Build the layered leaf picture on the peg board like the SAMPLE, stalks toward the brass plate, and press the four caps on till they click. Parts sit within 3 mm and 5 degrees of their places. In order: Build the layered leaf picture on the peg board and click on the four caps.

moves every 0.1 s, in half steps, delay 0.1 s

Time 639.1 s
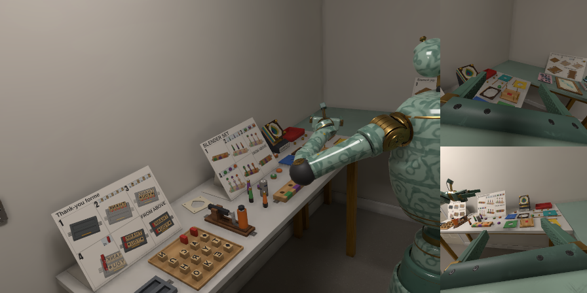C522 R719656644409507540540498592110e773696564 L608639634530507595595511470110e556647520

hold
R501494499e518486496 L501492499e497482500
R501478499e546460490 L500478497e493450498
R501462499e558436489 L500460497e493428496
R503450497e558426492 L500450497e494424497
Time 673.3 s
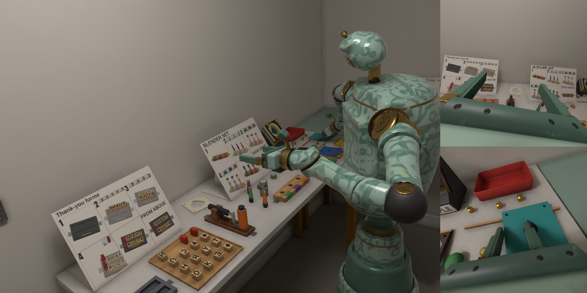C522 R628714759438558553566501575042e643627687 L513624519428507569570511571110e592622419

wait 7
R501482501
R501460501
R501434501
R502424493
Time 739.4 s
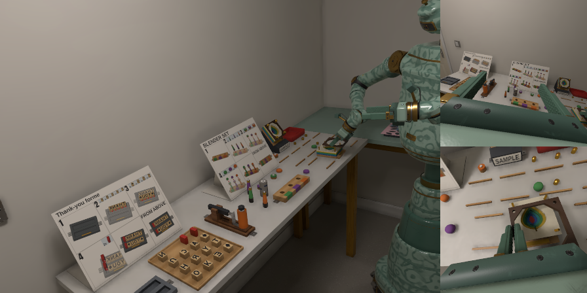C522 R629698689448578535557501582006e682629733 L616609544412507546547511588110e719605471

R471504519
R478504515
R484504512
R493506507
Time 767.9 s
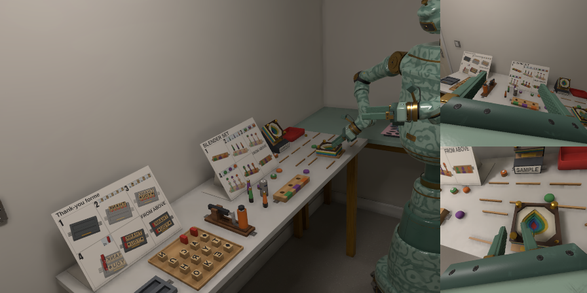C522 R632698691427565523531502595030e687624737 L616609544412507546547511588110e719606471

R486488596500512500500
R486496604500512500500
R485498609500514500500
R485498609500516500500
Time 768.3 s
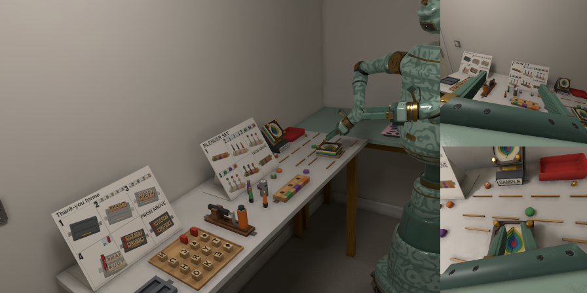C522 R628695711430565529540502592030e689611742 L616609544412507546547511588110e719606471

R485498609500514500500
R486498610500514500500
R486498610500516500500
R483498610500514500500
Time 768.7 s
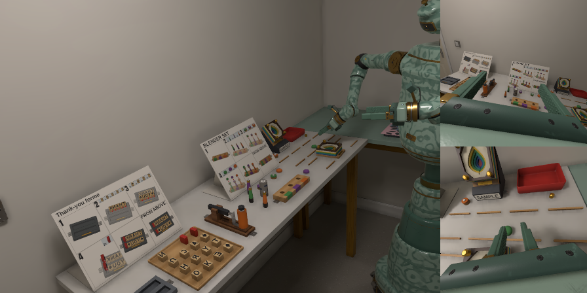C522 R625696735433565537550502587030e691601743 L616609544412507546547511588110e719606471

R485498609500514500500
R485498609501514499500
R486500607501514499500
R486504604500514500500
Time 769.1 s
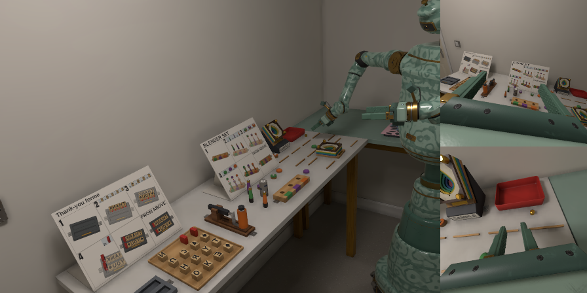C522 R621696758437565543558502581030e691598744 L616609544412507546547511588110e719606471

R484520590500512500500
R483538572500510500500
R486544544
R491538520
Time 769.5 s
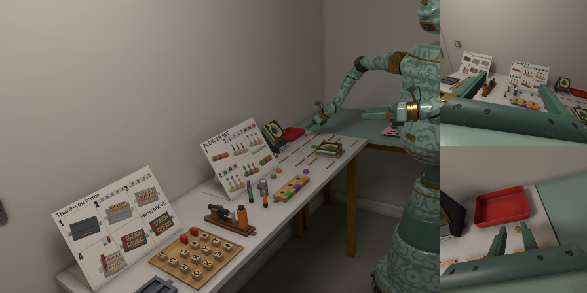C522 R618701776441565548564502576030e690604743 L616609544412507546547511588110e719606471

R497522506
hold
R501502499500502500500
hold
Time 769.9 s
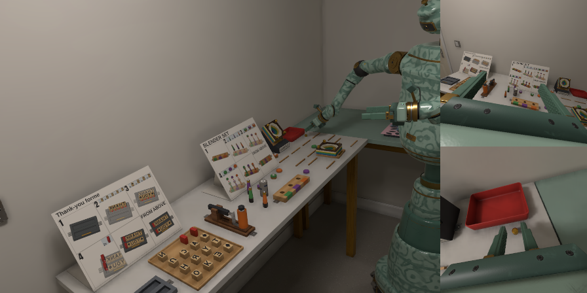C522 R617705778441565548565502576030e689610742 L616609544412507546547511588110e719606471

hold
R494506506
R486516511
R486520511
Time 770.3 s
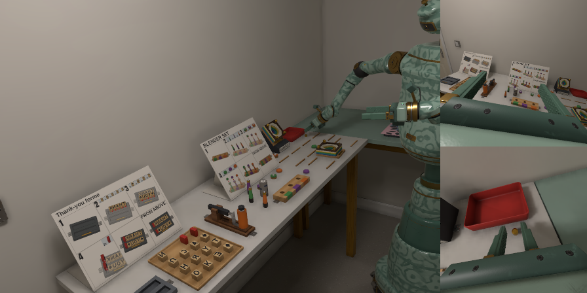C522 R616707779441565549565502576030e689611741 L616609544412507546547511588110e719606471

R490522507
R494520503
R499520501
R500518500
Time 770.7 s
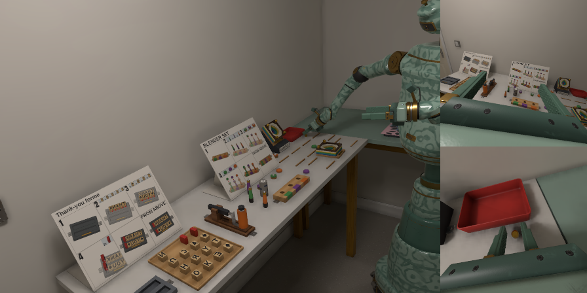C522 R614711780441565549565502576030e687617739 L616609544412507546547511588110e719606471

R500514500
R500508500
R500504500
hold
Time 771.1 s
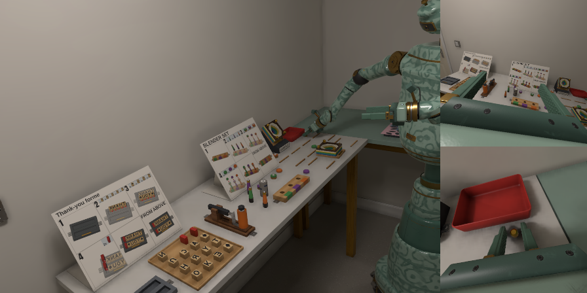C522 R614714780441565549565502576030e686621738 L616609544412507546547511588110e719606471

hold
R500498500500500500470
hold
hold
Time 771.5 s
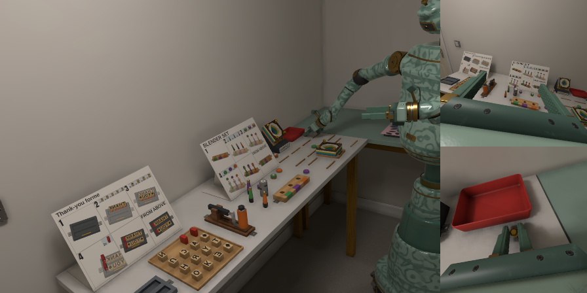C522 R613714780441565549565502576015e686621738 L616609544412507546547511588110e719606471

R501500499
hold
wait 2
R501478501
R500456503
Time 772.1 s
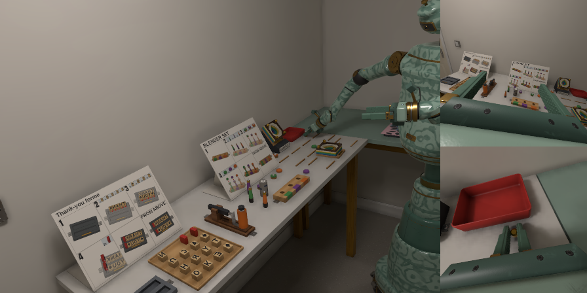C522 R614714780441565549565502576015e686621738 L616609544412507546547511588110e719606471

R501432501
R504422493
R518432464
R531456431
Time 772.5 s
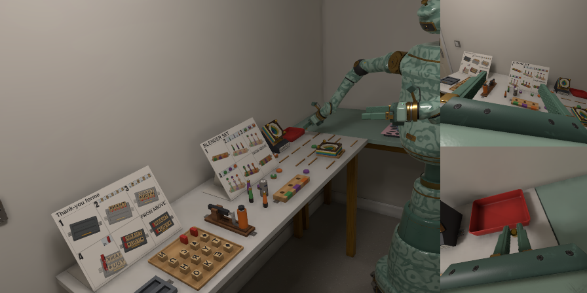C522 R614700779441565549565502576015e689608742 L616609544412507546547511588110e719606471

R542480411
R548496402
R548504399
R546506398
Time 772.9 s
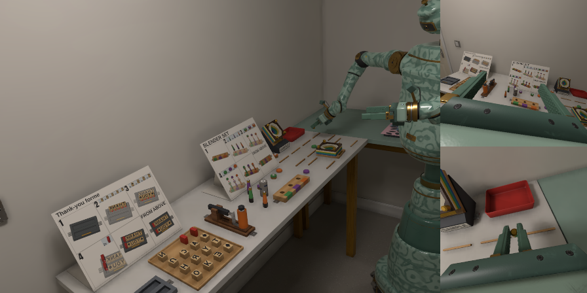C522 R624696760442565549565502576015e691598744 L616609544412507546547511588110e719606471

R548506397
R548504397
R548504397
R549506398
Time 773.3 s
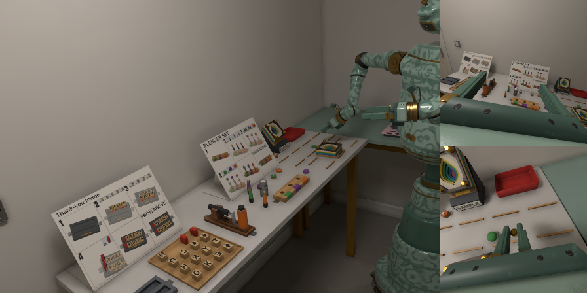C522 R634696738442565549565502576015e691600744 L616609544412507546547511588110e719606471

R546506398
R546506398e489562486
R545504402
R539502410
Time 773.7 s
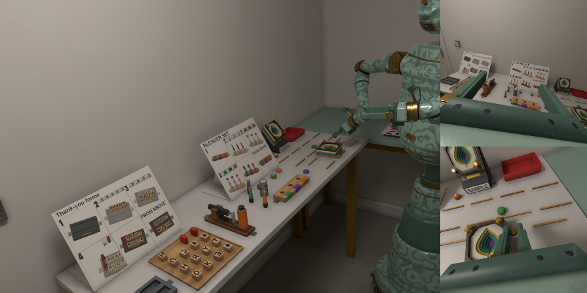C522 R644697717442565549565502576015e690610742 L616609544412507546547511588110e719606471

R533504430
R524504453
R512502475
hold
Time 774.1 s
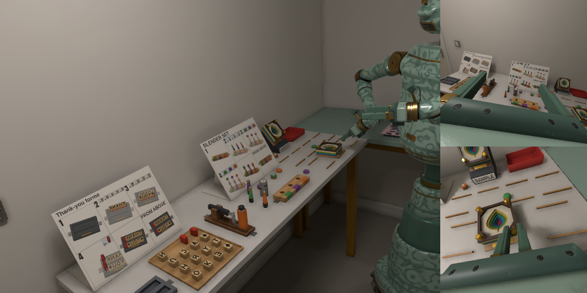C522 R650697704442565549565501576015e690622738 L616609544412507546547511588110e719606471

hold
hold
R493502507
R486504514
R483504517
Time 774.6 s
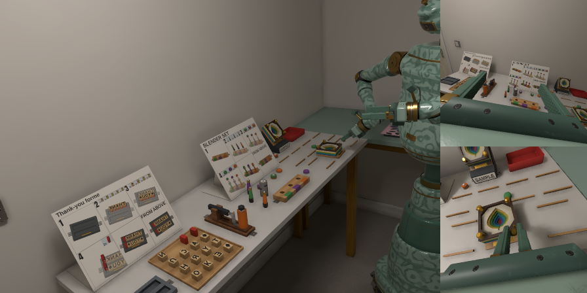C522 R649697704442565549565501576015e690623738 L616609544412507546547511588110e719606471

R483504517
R484504512
R491504508
R496504504
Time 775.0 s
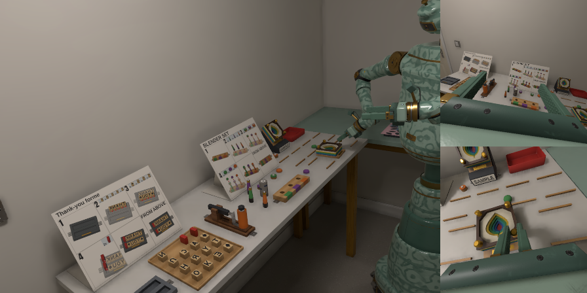C522 R646699708442565549565502576015e689621738 L616609544412507546547511588110e719606471

R499508501
R500510500
R503512500
R503512500
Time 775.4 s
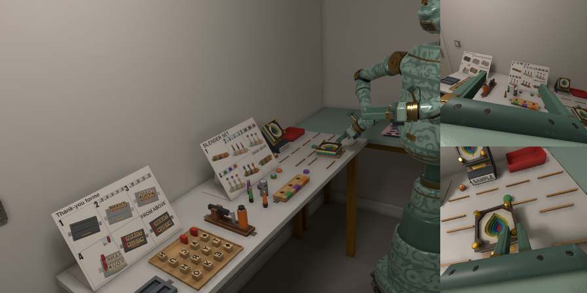C522 R645700708442565549565502576015e689621738 L616609544412507546547511588110e719606471

R501514501
R501514501
R501514501
hold
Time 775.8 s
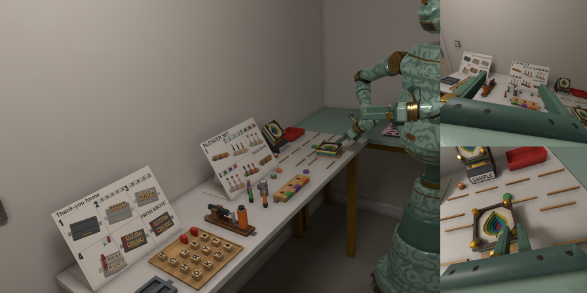C522 R645702708441565549565502576015e689623737 L616609544412507546547511588110e719606471

hold
hold
R500508503
R500502503
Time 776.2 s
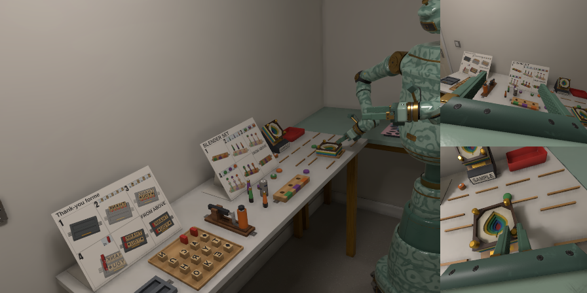C522 R645702708441564549565502576015e689623737 L616609544412507546547511588110e719606471

R501498501
R501494501
hold
hold
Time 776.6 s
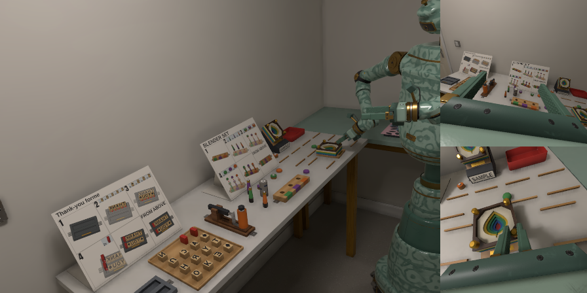C522 R645702708442565549565502576015e689623738 L615609544412507546547511588110e719606471

hold
hold
R500500500
R500504500501500501512
hold
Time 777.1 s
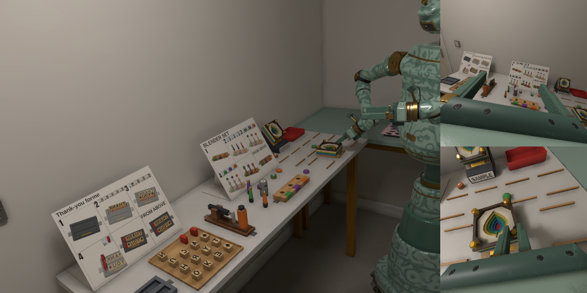C522 R645702708442565549565501576015e689622738 L616609544412507546547511588110e719606471

hold
hold
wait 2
R500496500 L500496500
R500486500e508486503 L500484500e500484500
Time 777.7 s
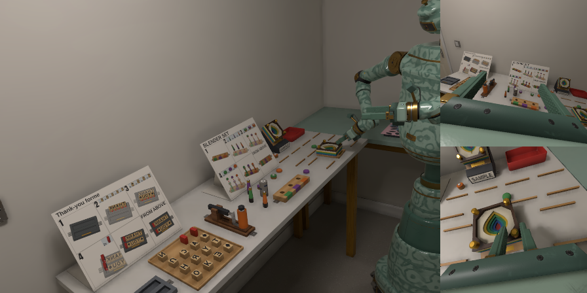C522 R645702708442565549565501576027e689623737 L616609544412507546547511588110e719606471

R500470500e516474502 L503470500e501468501
R501458501e518462502 L503456500e503456500
R503448500e517456503 L503448500e501450501
R501442499e515452505 L500442500e500448500
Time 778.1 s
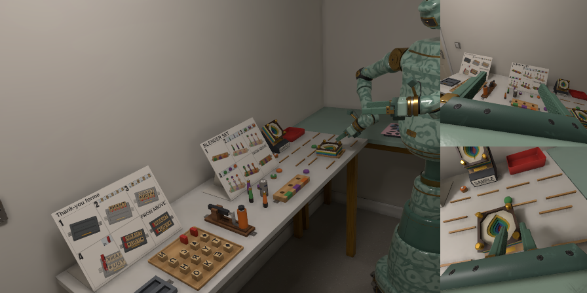C522 R645697708442565549565501576027e691618738 L616603544412507546547511588110e720600471

R500450500e513456502 L500450500e500452500
R500456500e511458500 L500454500e500454500
R500456500e511460500 L500456500e501454501
R500454500e511458500 L500454500e500454500
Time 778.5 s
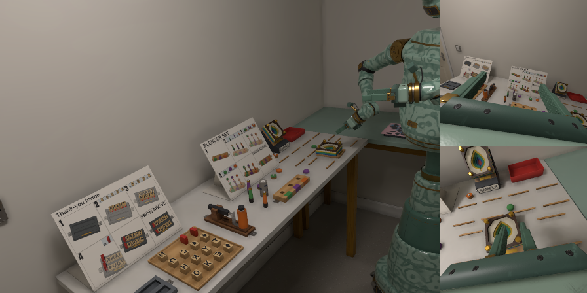C522 R645685708442565549565501576027e694609738 L616592544412507546547511588110e720589471

R500454500e511458500 L500454500e500454500
R500456500e511460500 L500456500e500454500
R500462500e513464499 L500462500e501458501
R500474500e514474498 L500474500e501466501
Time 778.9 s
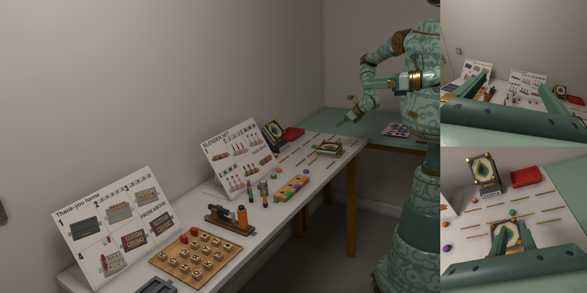C522 R645676708442565549565501576027e696600738 L616582544412507546547511588110e720579471

Re513490499
hold
R500498500
hold
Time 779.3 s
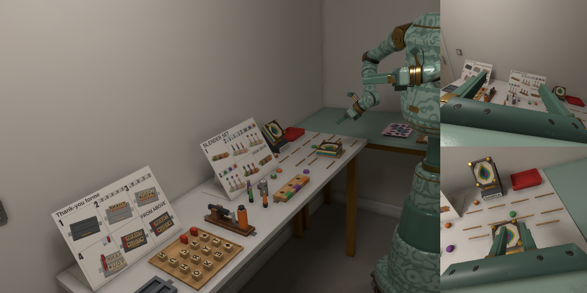C522 R645673708442565549565501576027e699597737 L616579544412507546547511588110e720575472

hold
hold
hold
hold
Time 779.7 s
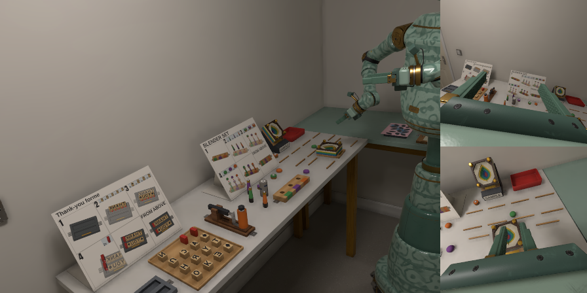C522 R645672708442565549565501576027e699597737 L616579544412507546547511588110e720575472

hold
hold
hold
hold
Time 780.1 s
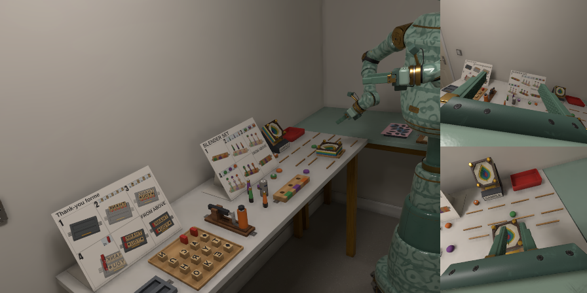C522 R645672708442565549565501576027e699597737 L616579544412507546547511588110e720575472

done
